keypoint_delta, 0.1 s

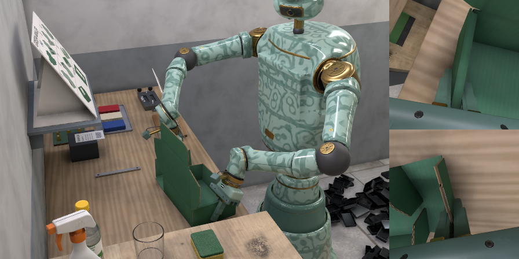R -96 865 1405, 4 100 -8, -45 9 89, 2. L 45 892 1132, -45 87 -23, -46 0 89, 9. Base. Camera 917, -1 46 89, 100 2 0

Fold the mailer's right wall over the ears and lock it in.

R499503500496502509500500501 L500506499503501496499501504 B500500500
